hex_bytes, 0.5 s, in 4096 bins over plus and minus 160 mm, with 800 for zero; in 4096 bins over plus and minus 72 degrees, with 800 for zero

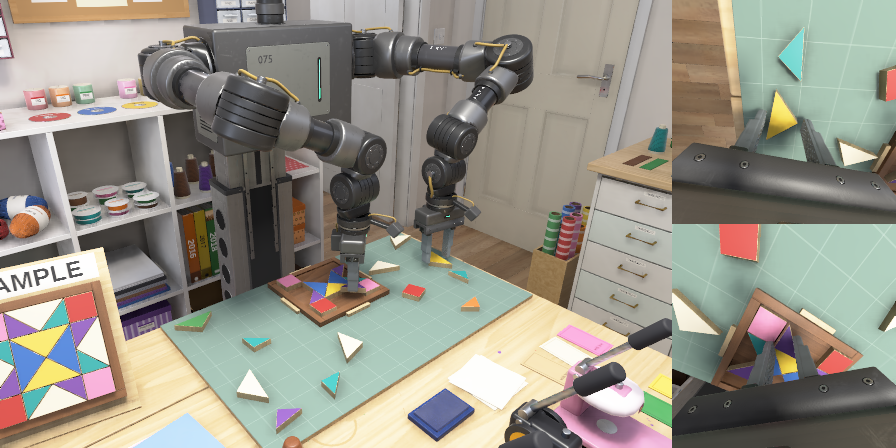R 36 557 915, 0 100 0, -10 0 -100, 26. L 235 569 1054, 0 100 0, -87 0 -50, 49. Base. Camera 604, 0 42 91, 100 0 0

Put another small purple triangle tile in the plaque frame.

8037EB8368017FE809A057FA7FF8378017FC800B2D800800800
